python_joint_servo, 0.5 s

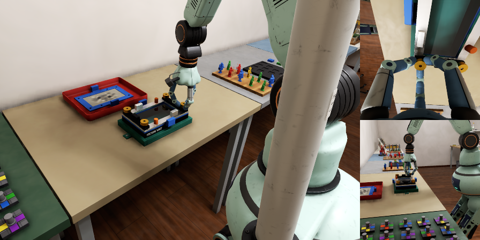R joints 12 22 122 3 27 9, 379 -83 77, 1 -1 -100, 92 -40 1, 19, tips 0 -17 146, 16 8 146, -15 9 146. Torso joints 268. Base. Camera -133 478 509, 57 -61 -55, -69 -72 8
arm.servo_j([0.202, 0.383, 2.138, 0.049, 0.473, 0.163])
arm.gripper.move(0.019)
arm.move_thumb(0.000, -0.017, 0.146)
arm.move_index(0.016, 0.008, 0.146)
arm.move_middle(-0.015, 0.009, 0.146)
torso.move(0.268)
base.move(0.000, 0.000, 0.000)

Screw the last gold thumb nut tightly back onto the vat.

arm.servo_j([0.198, 0.390, 2.128, 0.029, 0.485, 1.373])
arm.gripper.move(0.005)
arm.move_thumb(0.000, -0.006, 0.141)
arm.move_index(-0.001, 0.004, 0.138)
arm.move_middle(-0.001, 0.000, 0.138)
